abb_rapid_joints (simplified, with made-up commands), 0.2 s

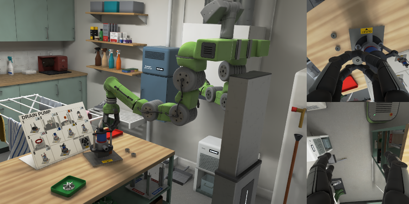R joints 27 -13 91 34 121 147 3, 465 -394 210, 0 0 -100, 0 100 0, 126, tips 18 -74 147, 18 74 147, -18 74 147, -18 -74 147. L joints 6 6 64 42 121 146 4, 563 245 181, 0 0 -100, 37 93 0, 0, tips 20 2 144, 18 -3 145, -18 -4 145, -18 2 144. Torso joints 838. Base. Camera -619 1205 759, 65 -72 -26, -73 -68 5
T_ROB_R: MoveAbsJ [27.1,-13.0,90.8,34.5,120.6,147.1,3.4], v10, fine, tool0;
T_ROB_R: g_MoveTo 126.1;
T_ROB_R: Set_thumb [18.4,-73.8,146.7];
T_ROB_R: Set_index [18.4,73.6,146.7];
T_ROB_R: Set_middle [-18.4,73.6,146.7];
T_ROB_R: Set_ring [-18.4,-73.6,146.7];
T_ROB_L: MoveAbsJ [5.7,5.8,64.3,41.8,121.1,146.3,3.9], v10, fine, tool0;
T_ROB_L: g_MoveTo 0.0;
T_ROB_L: Set_thumb [19.6,2.5,144.4];
T_ROB_L: Set_index [18.4,-3.2,145.0];
T_ROB_L: Set_middle [-18.4,-3.8,144.8];
T_ROB_L: Set_ring [-18.4,2.2,143.8];
Set_torso [837.8];
Set_base [0.0,0.0,0.0];

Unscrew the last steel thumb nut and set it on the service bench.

T_ROB_R: MoveAbsJ [27.1,-12.8,90.6,34.4,120.6,147.1,3.5], v10, fine, tool0;
T_ROB_L: MoveAbsJ [5.6,7.8,58.8,47.0,117.5,150.8,27.2], v150, fine, tool0;
T_ROB_L: Set_thumb [18.8,-4.3,140.8];
T_ROB_L: Set_index [18.4,9.1,138.6];
T_ROB_L: Set_middle [-18.4,8.6,138.3];
T_ROB_L: Set_ring [-18.4,-7.8,138.5];
Set_base [0.1,-0.1,0.0];
